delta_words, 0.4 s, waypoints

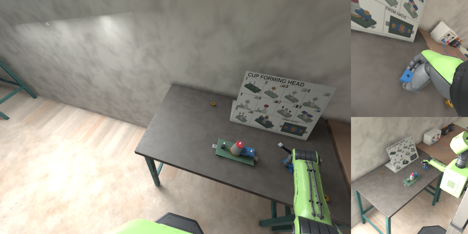R 569 737 296, 0 100 0, 88 0 48, 35, tips 15 21 124, 23 73 125, 6 71 125, -10 40 61. Base. Camera 752, 0 78 62, 100 0 0

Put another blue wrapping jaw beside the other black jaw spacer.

R right 0 open 10t500495500i500505500m500505500r500500500 B500500500
